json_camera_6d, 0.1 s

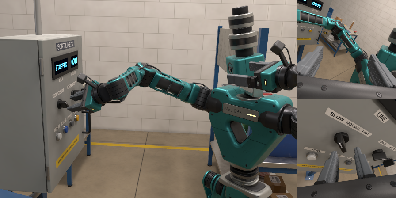R -267 16 1065, -80 23 55, 7 -87 48, 34. L 282 -79 894, -58 -15 80, 78 -40 49, 94. Camera 1527, 3 -97 -25
{"right": {"position": [-0.267, 0.016, 1.065], "rotation": [-0.589, -0.430, -0.684, 0.075, -0.872, 0.484], "gripper": 0.034}, "left": {"position": [0.282, -0.079, 0.894], "rotation": [-0.246, -0.905, -0.347, 0.775, -0.398, 0.491], "gripper": 0.094}}

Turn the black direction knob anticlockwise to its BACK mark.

{"right": {"position": [-0.246, 0.011, 1.085], "rotation": [-0.559, -0.605, -0.567, 0.097, -0.727, 0.680], "gripper": 0.034}, "left": {"position": [0.282, -0.079, 0.895], "rotation": [-0.246, -0.905, -0.346, 0.775, -0.398, 0.491], "gripper": 0.094}}
